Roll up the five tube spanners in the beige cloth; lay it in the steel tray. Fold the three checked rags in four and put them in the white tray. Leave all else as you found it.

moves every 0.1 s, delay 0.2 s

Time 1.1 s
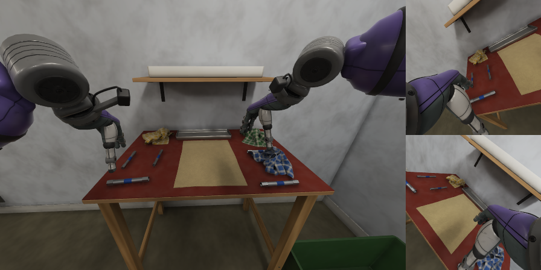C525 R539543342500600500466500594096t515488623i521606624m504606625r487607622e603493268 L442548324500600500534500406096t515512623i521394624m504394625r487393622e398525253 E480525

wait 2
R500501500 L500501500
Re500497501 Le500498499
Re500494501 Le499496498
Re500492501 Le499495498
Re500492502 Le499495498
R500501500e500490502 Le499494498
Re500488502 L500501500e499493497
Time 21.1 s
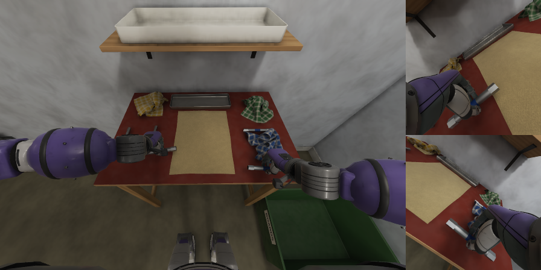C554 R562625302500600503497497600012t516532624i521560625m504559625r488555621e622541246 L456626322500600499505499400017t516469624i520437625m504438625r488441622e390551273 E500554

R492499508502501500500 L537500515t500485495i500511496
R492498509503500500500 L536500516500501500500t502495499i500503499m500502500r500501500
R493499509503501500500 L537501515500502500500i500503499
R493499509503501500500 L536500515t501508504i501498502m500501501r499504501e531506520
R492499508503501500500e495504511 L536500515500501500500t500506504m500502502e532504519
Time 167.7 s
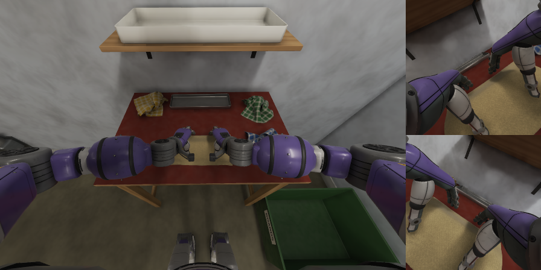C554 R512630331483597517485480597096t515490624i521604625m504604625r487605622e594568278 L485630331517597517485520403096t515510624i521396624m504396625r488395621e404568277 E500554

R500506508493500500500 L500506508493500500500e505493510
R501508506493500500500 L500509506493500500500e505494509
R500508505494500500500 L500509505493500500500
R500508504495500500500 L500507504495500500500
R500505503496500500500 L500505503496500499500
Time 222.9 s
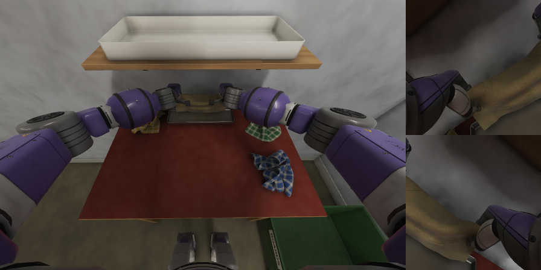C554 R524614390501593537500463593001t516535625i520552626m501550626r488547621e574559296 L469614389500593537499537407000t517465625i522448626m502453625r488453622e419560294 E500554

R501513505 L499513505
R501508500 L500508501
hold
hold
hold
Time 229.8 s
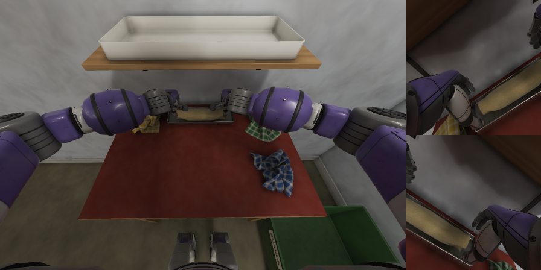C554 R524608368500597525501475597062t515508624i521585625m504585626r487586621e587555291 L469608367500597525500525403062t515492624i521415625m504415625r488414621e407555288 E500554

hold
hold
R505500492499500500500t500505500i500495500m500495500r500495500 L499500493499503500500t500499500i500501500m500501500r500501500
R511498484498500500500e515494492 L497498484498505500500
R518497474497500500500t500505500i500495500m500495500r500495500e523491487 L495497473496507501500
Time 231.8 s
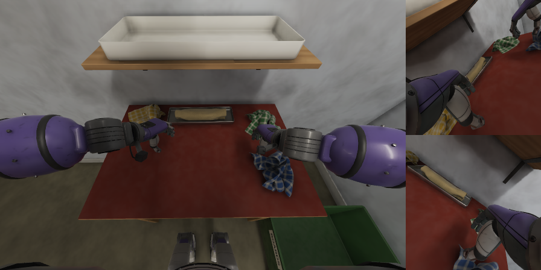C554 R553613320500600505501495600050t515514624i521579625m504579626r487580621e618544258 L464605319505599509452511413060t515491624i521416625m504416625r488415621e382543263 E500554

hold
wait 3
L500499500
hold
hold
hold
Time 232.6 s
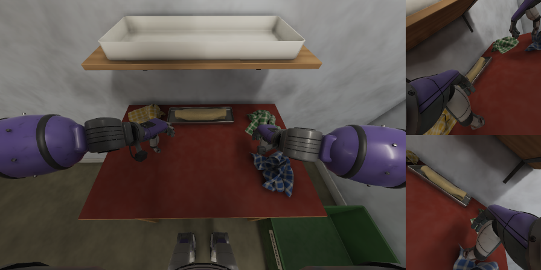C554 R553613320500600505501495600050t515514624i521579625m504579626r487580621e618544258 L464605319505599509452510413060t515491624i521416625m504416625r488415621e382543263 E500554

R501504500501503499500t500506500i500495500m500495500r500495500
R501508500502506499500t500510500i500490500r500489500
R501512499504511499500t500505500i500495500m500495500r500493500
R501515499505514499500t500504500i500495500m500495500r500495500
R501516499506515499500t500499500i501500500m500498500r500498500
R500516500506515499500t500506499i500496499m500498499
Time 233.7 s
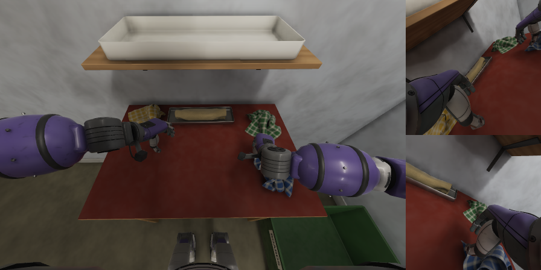C554 R554625320506598517535482592031t515524624i521569625m504570625r487570621e610558263 L464605319505599509452510413060t515491624i521416625m504416625r488415621e382543263 E500554

R501518503t499493502i500504501
R501510501
hold
L500500500
R500500500
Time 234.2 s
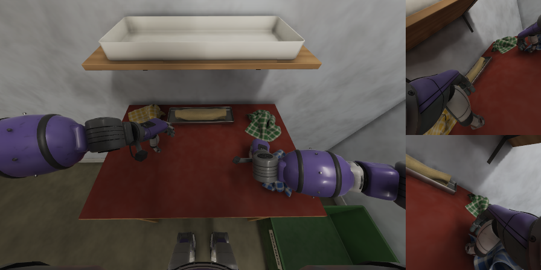C554 R555635322508598518538480590029t515525624i521569625m504569625r487570621e607563265 L464605319505599509452510413060t515491624i521416625m504416625r488415621e382543264 E500554

Rt500504500i500497500m500497500r500498500
Rt500506500i500495500m500495500r500496500
R501501500t500506500i500495500r500496500
R502501500t500505500i500495500m500495500r500495500
Rt500505500i500495500m500495500r500495500
Rt500505500i500495500m500495500
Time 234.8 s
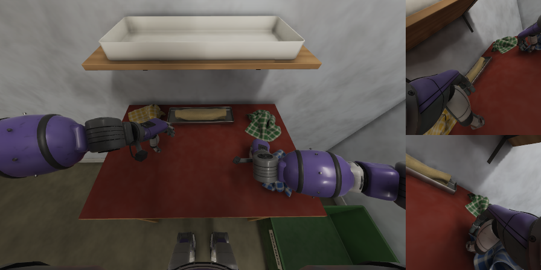C554 R555635322508598518538480590020t515530625i521565626m504565625r487567621e607563265 L464605319505599509452510413060t515491624i521416625m504416625r488415621e382543264 E500554

Rt500505500i500494500m500495500r500495500
Rt500505500i500494500m500495500r500495500
Rt500505500i500494500m500495500
Rt500505500i500494500m500495500r500495500
Rt500505500i500494500m500495500r500495500
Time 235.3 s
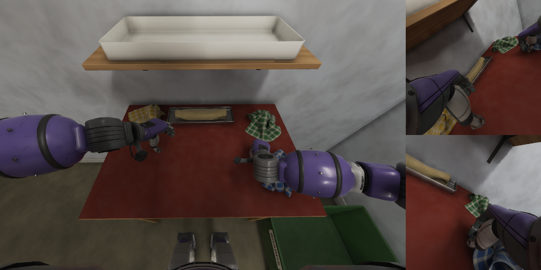C554 R556635322508598518538480590004t515537625i521556626m504557625r487559621e607563264 L464605319505599509452510413060t515491624i521416625m504416625r488415621e382543264 E500554

Rt500507500i500493499m500495500r500495500
Ri500493498m500494500r500495500
Rt500506499m500494499r500495500
Rt501513496i499490497m500495498r500494500
Rt501522492i498487494m500493496
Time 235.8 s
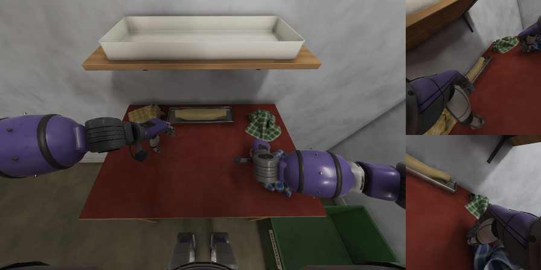C554 R556635322508598518538480590000t515540626i522552626m504552626r487553622e607563264 L464605319505599509452510413060t515491624i521416625m504416625r488415621e382543264 E500554

Rt502529488i497483492m501492495
Rt502528489i497483493m501492496
hold
hold
hold
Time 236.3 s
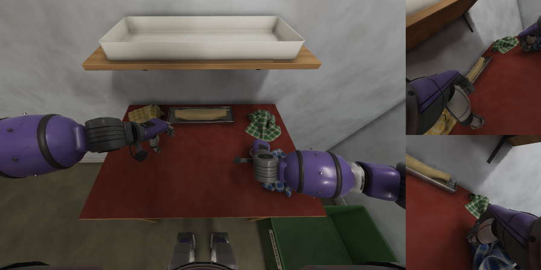C554 R556635322508598519538480590000t513544625i520551626m504550626r487547622e607563265 L464605319505599509452510413060t515491624i521416625m504416625r488415621e382543264 E500554

hold
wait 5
R499492499500497500500
R497482497501493500500
R495469497503488500500
R494462496503485499500
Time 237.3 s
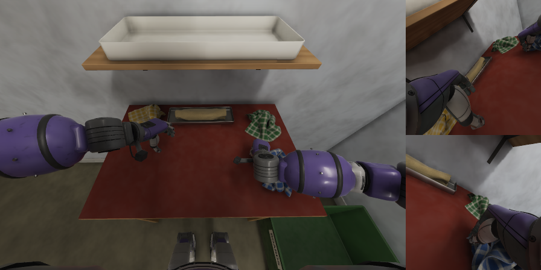C554 R555634321508598518537480591000t512543625i518551626m504550627r487547622e608562264 L464606319505599509452510413060t515491624i521416625m504416625r488415621e382543264 E500554

R493459495504483499500
R492462495504483500500e516475488
R491466496505484501500e514476488
R491469496505484502500
R491470496505483502500
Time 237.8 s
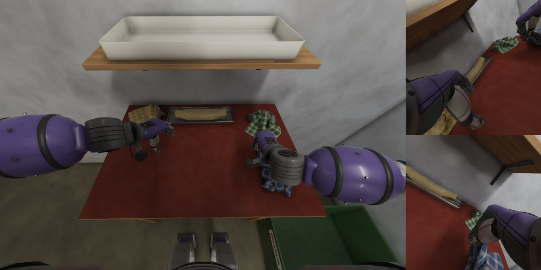C554 R552616320503597526512474596000t511543625i518551626m503551627r487547622e615552259 L464605319505599509452510413060t515491624i521416625m504416625r488415621e382543264 E500554

R491471496505483502500
R491470497505484502500
R493477498504487502500
R497489500502493501500
hold
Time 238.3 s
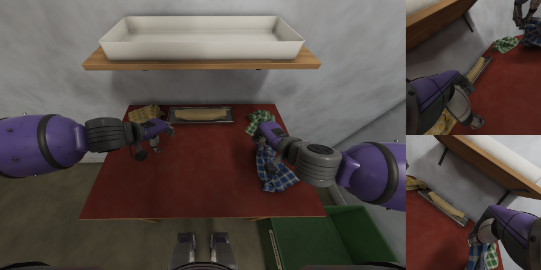C554 R547599318491594534485465593000t511543625i518551625m503551627r487547622e621541250 L464605319505599509452510413060t515491624i521416625m504416625r488415621e382543264 E500554

hold
hold
hold
hold
hold
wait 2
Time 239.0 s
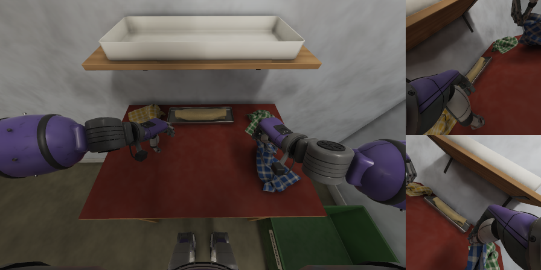C554 R546597318488593535480463591000t511543625i518550625m503551627r487547622e622539248 L464605319505599509452510413060t515491624i521416625m504416625r488415621e382543264 E500554

hold
R498496501500496499500
R496490502500492499500
R494484504499488499500
R493481505498485498500
R492478507498483497500
R492477507498483498500
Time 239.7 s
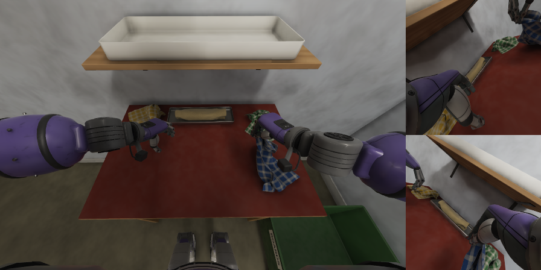C554 R544593319486593533470464589000t511543625i518550625m503551627r487547622e623537247 L464605319505599509452510413060t515491624i521416625m504416625r488415621e382543264 E500554

R491477506498483498500
R491476505498483498500
R490475503499483499500
R489472501499483499500
R487470499500482500500
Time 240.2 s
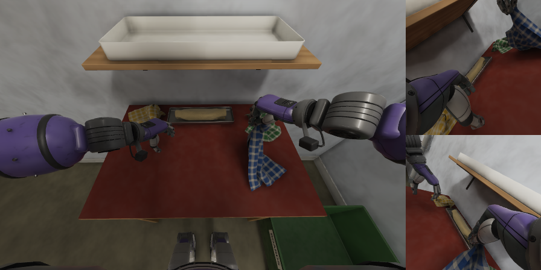C554 R539580322481595524441470575000t511543625i518550625m503552627r487547622e623531248 L464605319505599509452510413060t515491624i521416625m504416625r488415621e382543264 E500554

R486468498500482500500
R487467498500482500500
R487468498499483500500e495490516
R486467498500482500500
R486467497500482500500
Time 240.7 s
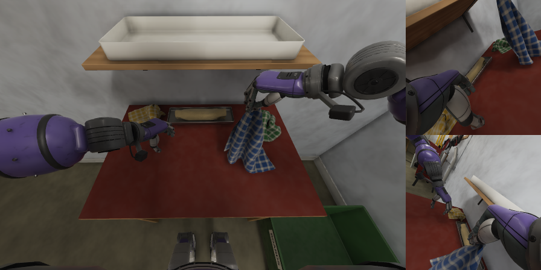C554 R533564321475595517421470553000t510543625i518549625m503552628r487547622e622528253 L464605319505599509452510413060t515491624i521416625m504416625r488415621e382543264 E500554

R486466496500483501500
R487465496500484501500
R488463495500486502500
R488462495500487502500
R488462495500488502500e490487517
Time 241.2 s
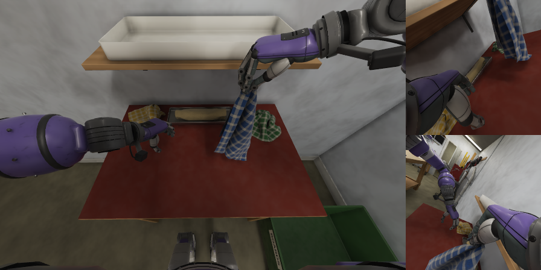C554 R525546319471595509409469527000t510543625i518549625m503553628r487547622e618523263 L464605319505599509452510413060t515491624i521416625m504416625r488415621e382543264 E500554

R488463495500489502500
R490469495500491502500
R493478497500493502500
R497488498
hold
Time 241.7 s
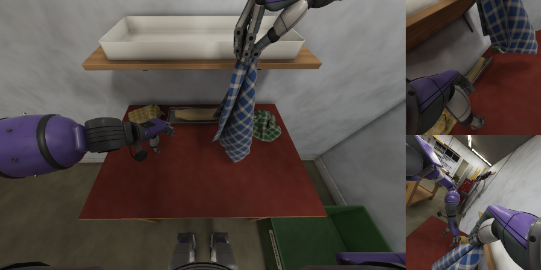C554 R519528316466594503406466509000t510543625i518549625m503553628r487547622e613518272 L464605319505599509452510413060t515491624i521416625m504416625r488415621e382543264 E500554

R500500500
hold
hold
hold
hold
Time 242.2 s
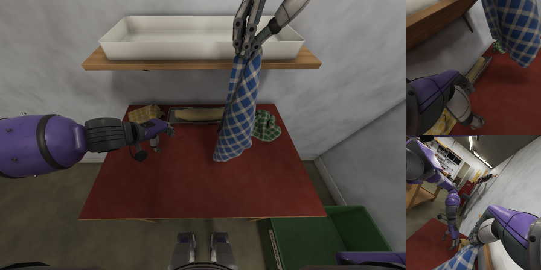C554 R519526316465594503407465507000t510543625i518549625m503553628r487547622e612517274 L464605319505599509452510413060t515491624i521416625m504416625r488415621e382543264 E500554

hold
hold
hold
hold
hold
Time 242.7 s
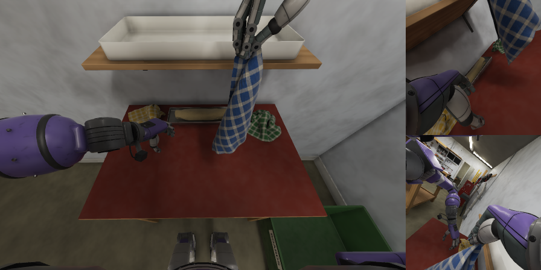C554 R519526316465594503407465507000t510543625i518549625m503553628r487547622e612517274 L464605319505599509452510413060t515491624i521416625m504416625r488415621e382543264 E500554

hold
hold
hold
hold
hold
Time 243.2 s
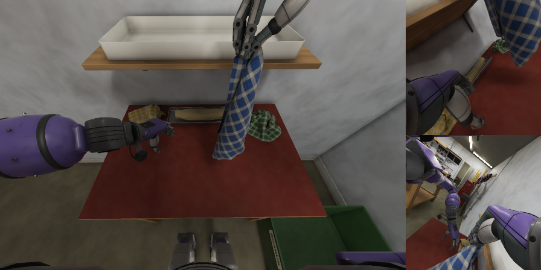C554 R519526316465594503407465507000t510543625i518549625m503553628r487547622e612517274 L464605319505599509452510413060t515491624i521416625m504416625r488415621e382543264 E500554

hold
hold
hold
hold
hold
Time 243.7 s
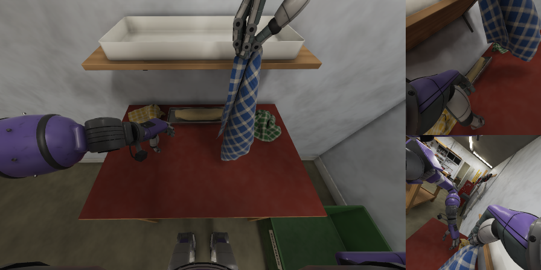C554 R519526316465594503407465507000t510543625i518549625m503553628r487547622e612517274 L464605319505599509452510413060t515491624i521416625m504416625r488415621e382543264 E500554

hold
hold
hold
hold
hold
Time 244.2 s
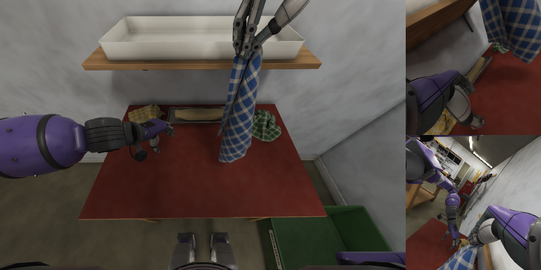C554 R519526316465594503407465507000t510543625i518549625m503553628r487547622e612517274 L464605319505599509452510413060t515491624i521416625m504416625r488415621e382543264 E500554

hold
hold
hold
hold
hold
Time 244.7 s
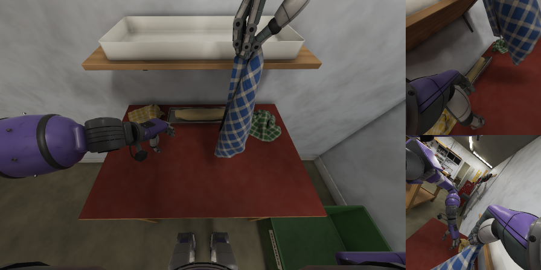C554 R519526316465594503407465507000t510543625i518549625m503553628r487547622e612517274 L464605319505599509452510413060t515491624i521416625m504416625r488415621e382543264 E500554

hold
hold
hold
hold
hold
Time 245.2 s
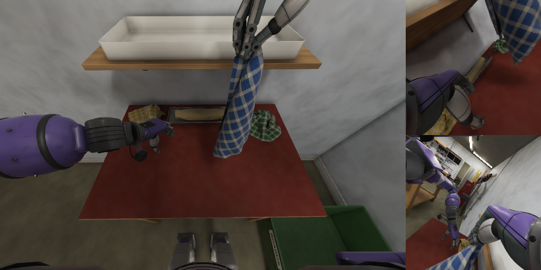C554 R519526316465594503407465507000t510543625i518549625m503553628r487547622e612517274 L464605319505599509452510413060t515491624i521416625m504416625r488415621e382543264 E500554

hold
hold
hold
hold
hold
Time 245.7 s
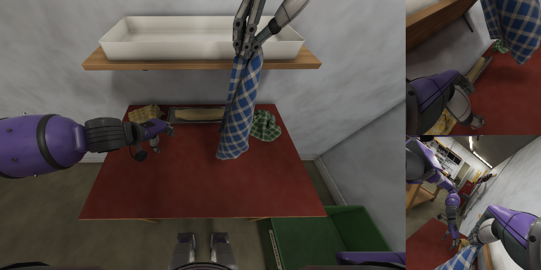C554 R519526316465594503407465507000t510543625i518549625m503553628r487547622e612517274 L464605319505599509452510413060t515491624i521416625m504416625r488415621e382543264 E500554

hold
hold
hold
hold
hold
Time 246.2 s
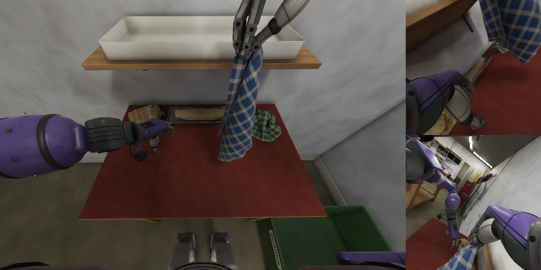C554 R519526316465594503407465507000t510543625i518549625m503553628r487547622e612517274 L464605319505599509452510413060t515491624i521416625m504416625r488415621e382543264 E500554

hold
hold
hold
hold
hold
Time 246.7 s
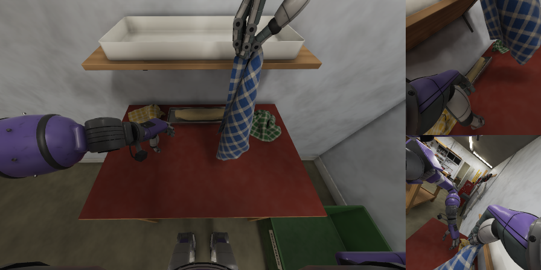C554 R519526316465594503407465507000t510543625i518549625m503553628r487547622e612517274 L464605319505599509452510413060t515491624i521416625m504416625r488415621e382543264 E500554

hold
hold
hold
hold
hold
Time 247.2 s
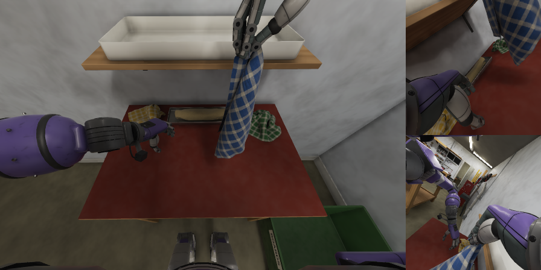C554 R519526316465594503407465507000t510543625i518549625m503553628r487547622e612517274 L464605319505599509452510413060t515491624i521416625m504416625r488415621e382543264 E500554

hold
hold
hold
hold
hold
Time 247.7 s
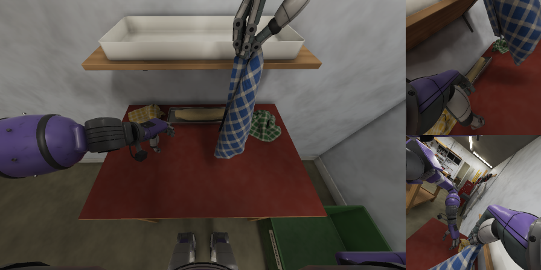C554 R519526316465594503407465507000t510543625i518549625m503553628r487547622e612517274 L464605319505599509452510413060t515491624i521416625m504416625r488415621e382543264 E500554

hold
hold
hold
hold
hold
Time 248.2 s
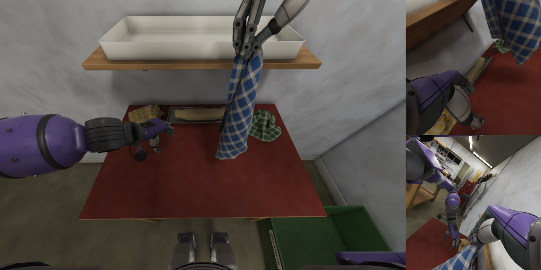C554 R519526316465594503407465507000t510543625i518549625m503553628r487547622e612517274 L464605319505599509452510413060t515491624i521416625m504416625r488415621e382543264 E500554

hold
hold
hold
hold
hold
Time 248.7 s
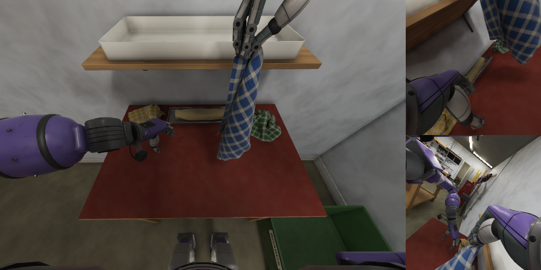C554 R519526316465594503407465507000t510543625i518549625m503553628r487547622e612517274 L464605319505599509452510413060t515491624i521416625m504416625r488415621e382543264 E500554

L503499500499498497500t500496500i500505500m500504500r500505500
L506499499499495494500t500490500i500510500m500510500r500510500
L510498498499492491500t500488500i500512500m500512500r500512500
L513498497498491488500t500489500i500512500m500512500r500512500
L516497498498490486500t500490500i500505500m500505500r500505500
L516498498498490486500t500497500i500505500m500505500r500505500
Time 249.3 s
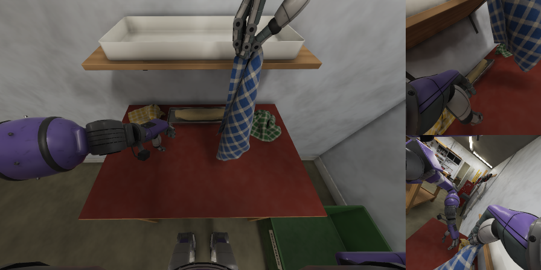C554 R519526316465594503407465507000t510543625i518549625m503553628r487547622e612517274 L467605318514599508460513409040t515481625i521426625m504426625r488425621e382544263 E500554

L515498497498489486500t500497500
L515498497498489486500t500497499i500504499
L515497497498489486500t501488497i499508498m500504499
L515498497498490487500t500499500i499500500m499500500e505512501
L515498497499490487500i500498501m500499500e505513500
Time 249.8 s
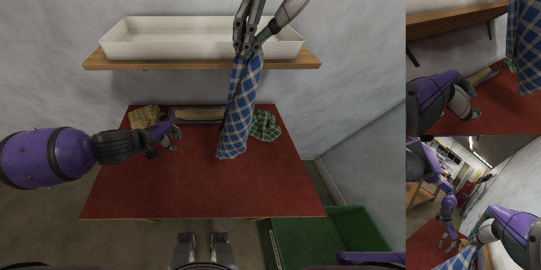C554 R519526316465594503407465507000t510543625i518549625m503553628r487547622e612517274 L476603317537592509482517403026t515474624i521434625m504433625r488432621e383550263 E500554

L515498497499489486500e506515499
L515497497500489486500
L516496497501489487500
L516494497503490487500
L516492497505489487500
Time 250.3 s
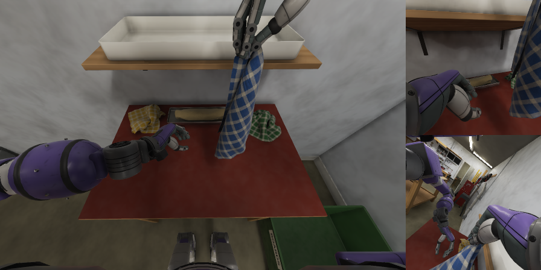C554 R519526316465594503407465507000t510543625i518549625m503553628r487547622e612517274 L485601316556581516505517401026t515473624i521433626m504432625r488432621e386558262 E500554

L515492497506489488500
L516492497506489488500
L515492497506489488500
L516492497506489487500
L516492497506489487500
